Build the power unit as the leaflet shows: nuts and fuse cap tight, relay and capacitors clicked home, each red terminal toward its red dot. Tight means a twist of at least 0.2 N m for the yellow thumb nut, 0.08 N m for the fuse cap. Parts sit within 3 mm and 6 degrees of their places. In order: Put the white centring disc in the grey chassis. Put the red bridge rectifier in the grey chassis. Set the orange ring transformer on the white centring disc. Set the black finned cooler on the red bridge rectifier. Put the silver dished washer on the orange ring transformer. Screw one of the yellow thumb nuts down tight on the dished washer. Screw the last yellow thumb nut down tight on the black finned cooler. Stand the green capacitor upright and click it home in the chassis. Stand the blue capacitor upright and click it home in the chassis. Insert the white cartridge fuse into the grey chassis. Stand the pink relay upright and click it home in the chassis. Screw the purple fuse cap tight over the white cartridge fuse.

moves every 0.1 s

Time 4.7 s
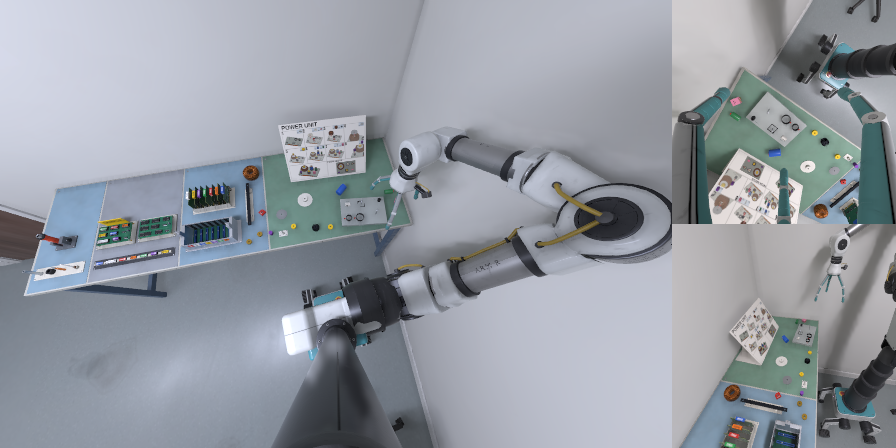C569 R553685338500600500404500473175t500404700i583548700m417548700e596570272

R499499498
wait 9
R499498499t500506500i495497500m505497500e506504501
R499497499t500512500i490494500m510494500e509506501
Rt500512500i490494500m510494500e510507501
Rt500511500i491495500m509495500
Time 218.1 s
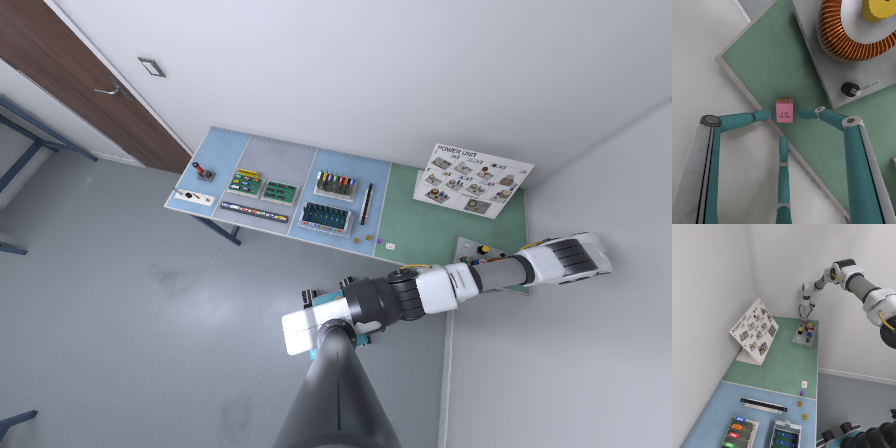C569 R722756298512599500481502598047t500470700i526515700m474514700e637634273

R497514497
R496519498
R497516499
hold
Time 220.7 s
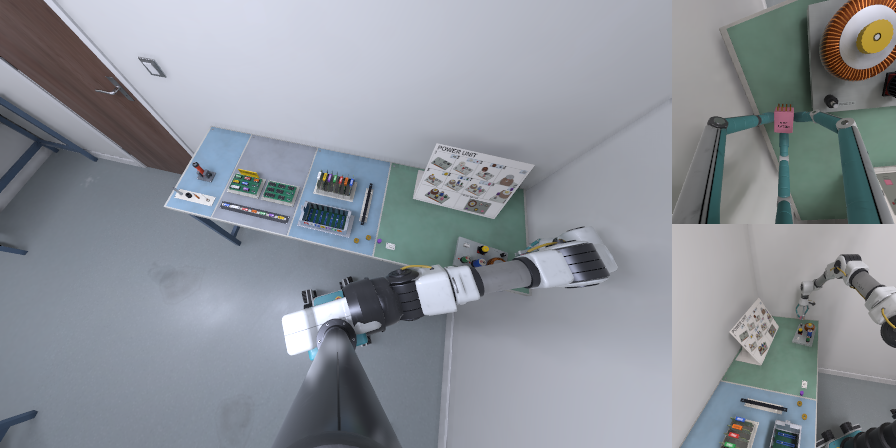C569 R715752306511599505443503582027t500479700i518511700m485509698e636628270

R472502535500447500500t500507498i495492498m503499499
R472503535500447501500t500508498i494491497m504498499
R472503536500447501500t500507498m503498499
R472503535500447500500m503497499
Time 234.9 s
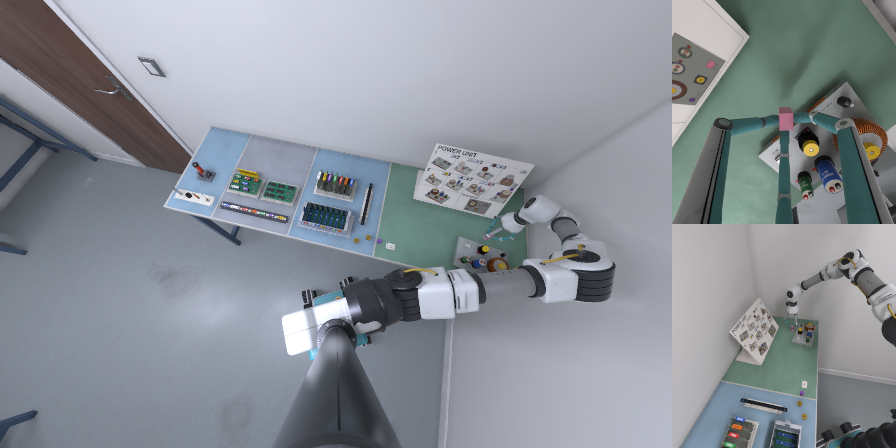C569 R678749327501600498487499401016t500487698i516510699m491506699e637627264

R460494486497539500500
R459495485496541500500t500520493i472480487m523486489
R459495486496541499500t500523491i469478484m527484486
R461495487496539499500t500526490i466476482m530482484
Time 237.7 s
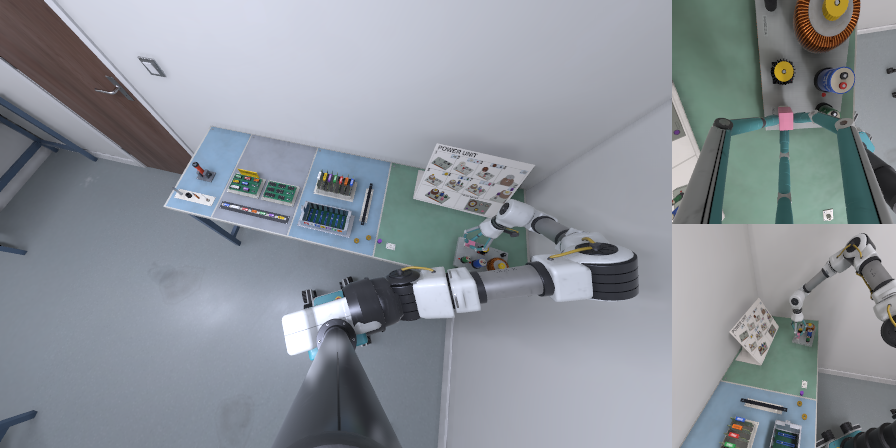C569 R656749319500600493420496440015t500487698i516510699m491506698e633613264

R501499501
R499499502
Rt501526490m526483487
R498499500t501526490
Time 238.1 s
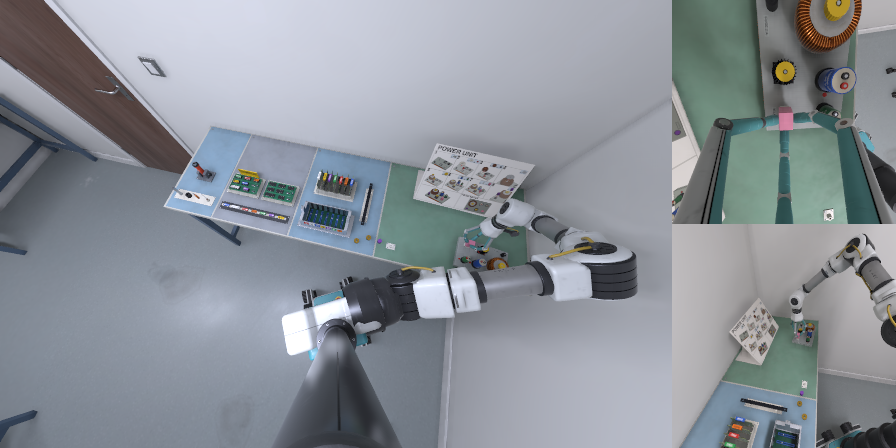C569 R656749320500600492420495440015t500487698i516510699m491506698e633613264

R499500498t501526490i467476482
R499502498t501526490
R499504499t501525490i466476482
Rt501525490i466475481
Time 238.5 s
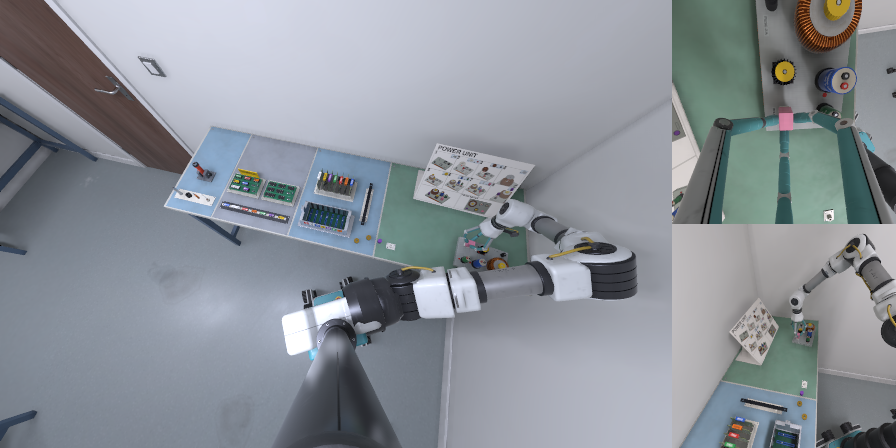C569 R657750320500600493420496440015t500487698i516510699m491506698e633613264

R499503499t501525490i466476482
Rt501525490i467476482
Rt501525490m525484487
Rt501525490
R499503499t501529488i461472477m529482485
R499504498501499500500t501531486i458471474m532480482
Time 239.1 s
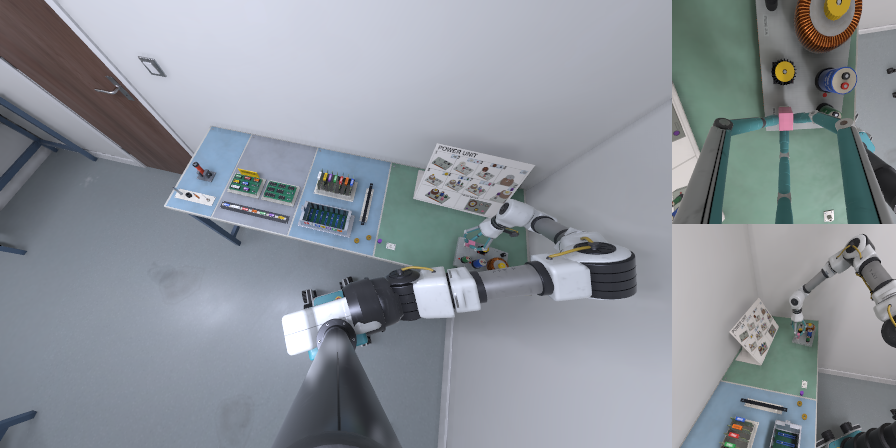C569 R657750320500600493420496440015t500487698i515510698m491506698e633614264

R499506498501499501500t502532486
R499508498501499501500t502531487i460471476
R499510498t502531487
R499512498t502531487
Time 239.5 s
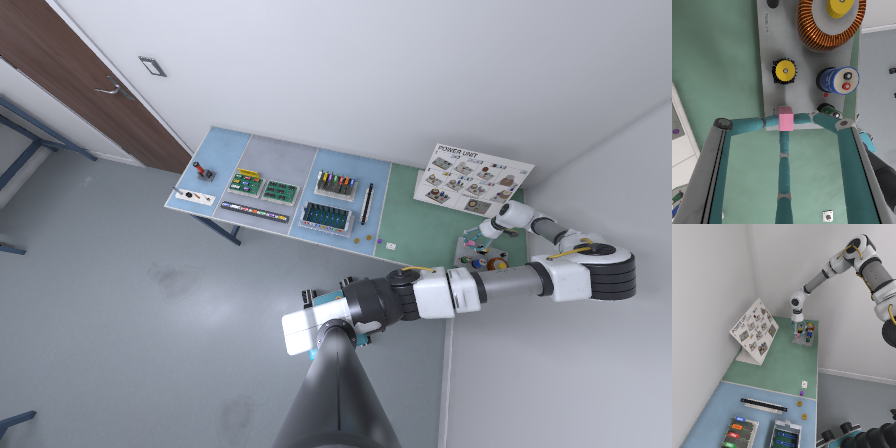C569 R657750320500600494421496439015t500488698i515510698m491506698e634614264

R500513498t502531487
R500514498t500532485i460475479m537478478
R500499500
R499497499
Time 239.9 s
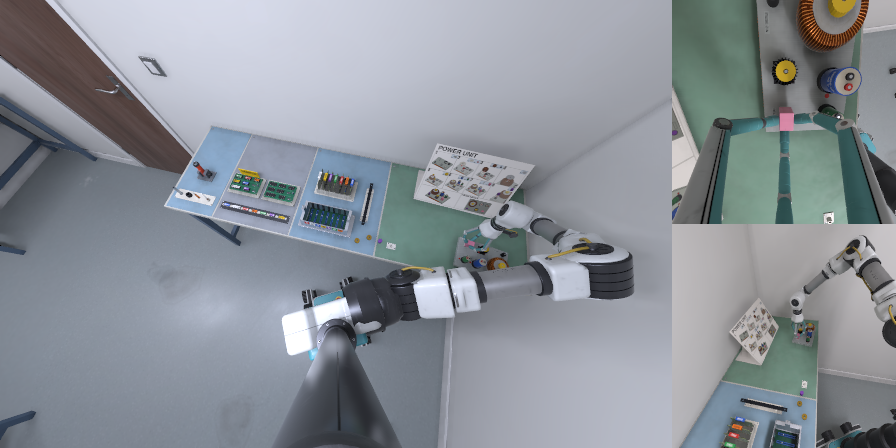C569 R658751320500600494421496439014t500488698i515511698m492506698e635615265

hold
hold
hold
hold
Rt500521492i473483488m525485488
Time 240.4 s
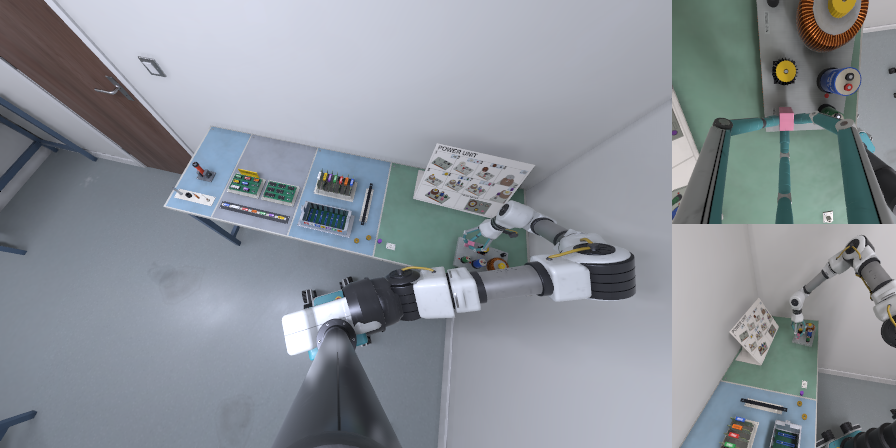C569 R656751320499600494421495439015t500488698i515511698m492506698e633614264

R499498498t500505498i493496498m506496498
Rt500499500i501500500m499500500
Rt500499500i501501500m499501500
Rt500499500i501501500
Rt500499500i501501500m499501500
Rt500493500i506502500m492505500
Rt500490500i506502500m489506500
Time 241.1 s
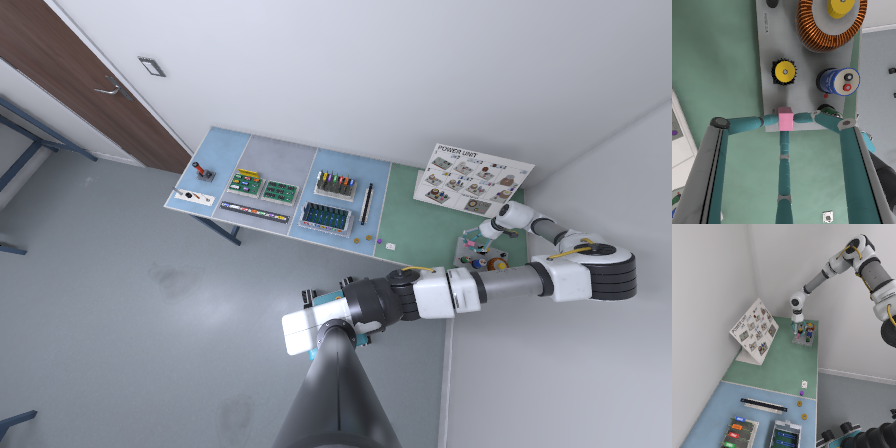C569 R656751319499600494421495439025t500483698i519513699m487509699e633614263

Rt500491501i504500500m492504500
Rt500496501i500499500
Rm499500501
hold
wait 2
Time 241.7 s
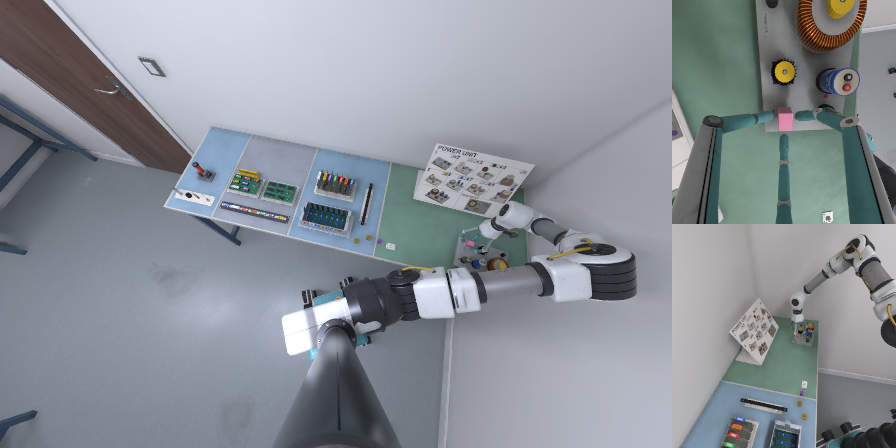C569 R656751319499600494421495439039t500474699i522513699m478513700e633614264

R497488500500499500500
R493477500500496500500
R482472500501488500500
R469475500501478501500t500502501i499499501m502498500
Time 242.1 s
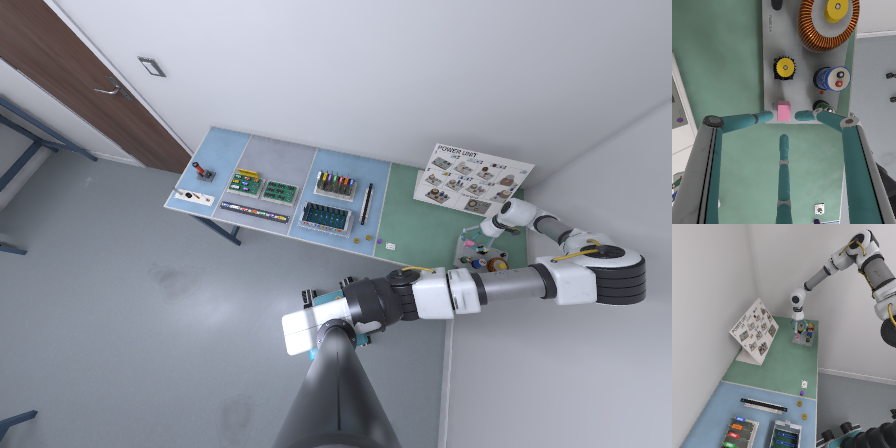C569 R653744320500600494426496433038t500474699i522513699m478513700e631610262

R454487501500468501500t500503499i496497499m505497498
R445498503500461501500t500513496i485491495m517490494
R438506503500456502500t500503499i497498499m503498499
R435508504500453502500t500508499i491495498m508495498
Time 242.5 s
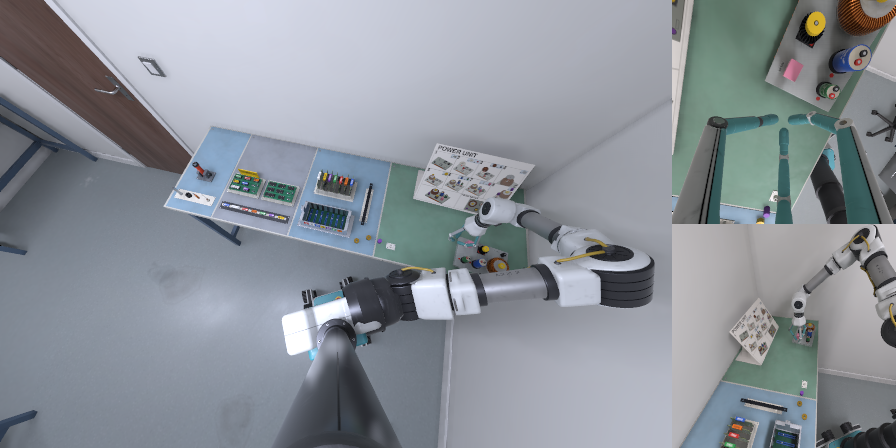C569 R635744321501600495464495407019t500482698i513508697m488507697e630606261

R434509503500452502500t500494503i508504504m491506504e505512509
R433509503501451502500e506515511
R432509503501451502500i508504502e507519514
R432508504501452502500t500498500
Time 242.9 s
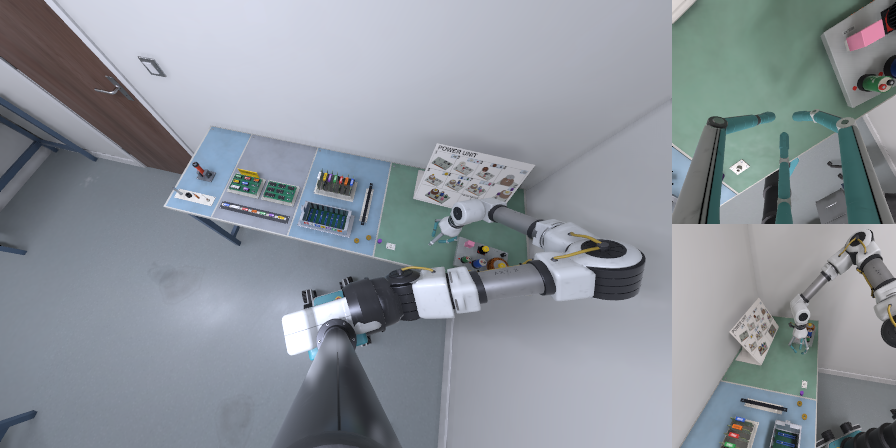C569 R615747322502600496515496401031t500478700i519511700m481511700e631610264

R432509503500452502500m499500500
R433509503500452502500
R433509503500452502500
R433509503501452502500
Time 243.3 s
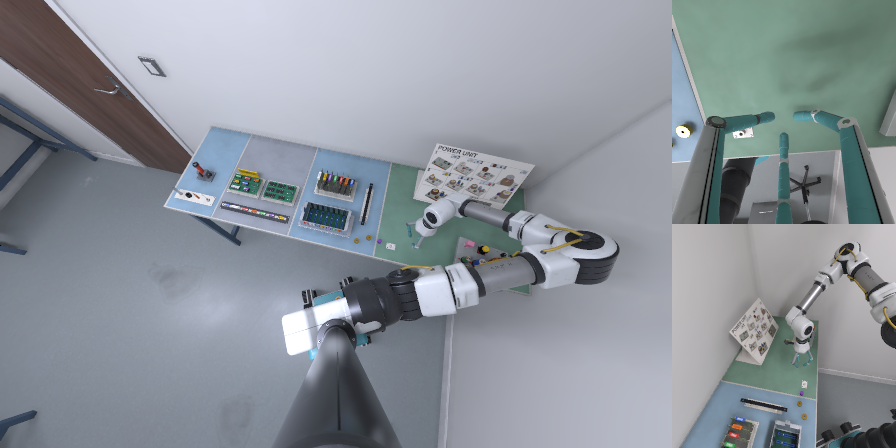C569 R589750324502600498572497431033t500477699i520511699m481511700e634620273

R433509502501452502500
R433509502501452502500
R434509503500452501500
R438509503500455501500
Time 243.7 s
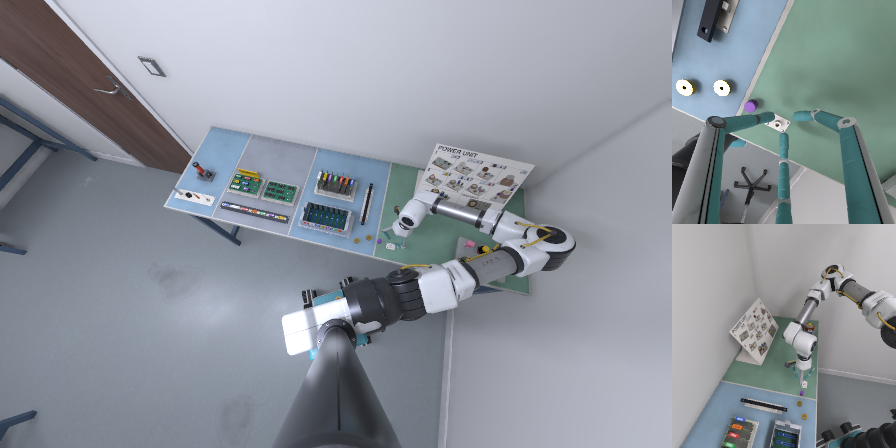C569 R570753325501600499597499474033t500477699i520511699m481511700e636641283

R448507502500463501500
R461504501501472501500
R477502500501484501500
R489500499
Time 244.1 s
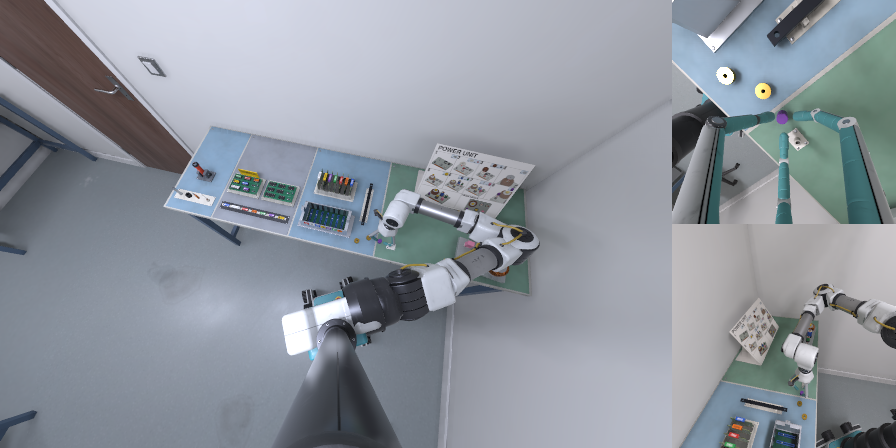C569 R555756326500600500599500512033t500477699i520511699m481511700e633661291

R496499499500498500500
hold
hold
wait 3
R500500498
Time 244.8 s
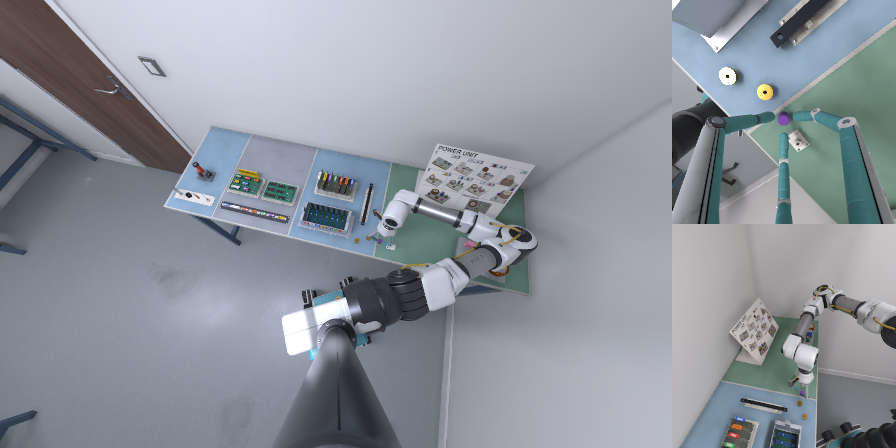C569 R554756326500600500599500514033t500477699i520511699m481511700e633662291

hold
hold
R499499498
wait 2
R499506498
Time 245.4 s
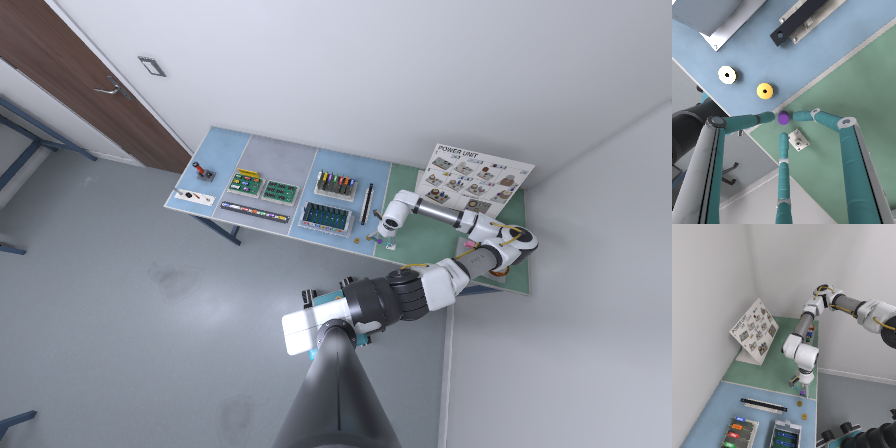C569 R555756325500600500599500514033t500477699i520511699m481511700e633662291

R499513497501500500500
R499516497
R499513498
R499508499
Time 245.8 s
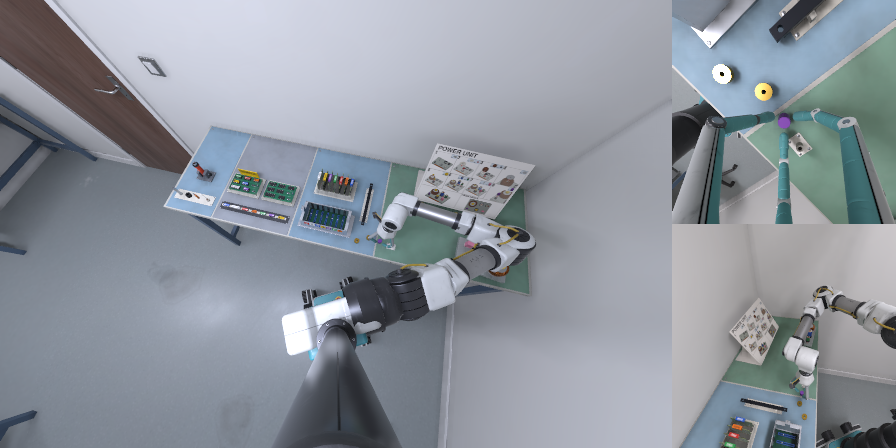C569 R555761325500600500599500514033t500477699i520511699m481511700e633664291

hold
hold
Rt500503500i498499500m503498500
Rt500505500i496498500m505497500
